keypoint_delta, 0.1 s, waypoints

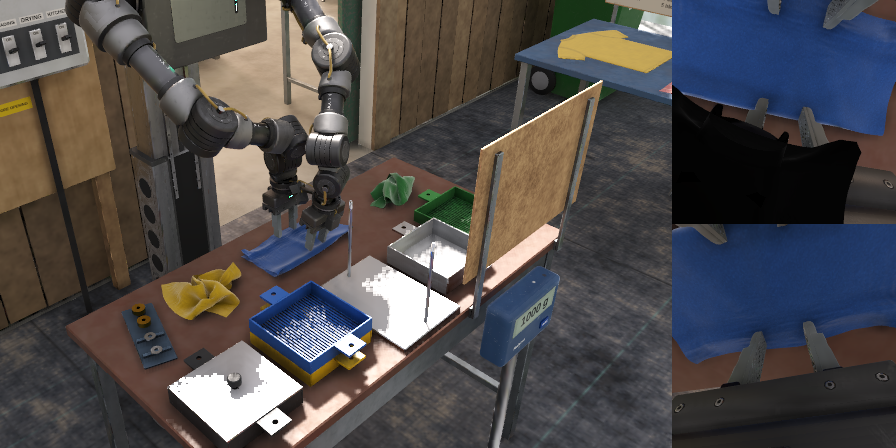R -124 1020 1523, 0 100 0, -66 0 -75, 44. L -43 1014 1456, -19 97 17, 66 0 75, 37. Base. Camera 1049, 0 55 83, 100 -1 0

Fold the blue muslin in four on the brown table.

R501505501 L500507500503500503497500496 B500500500
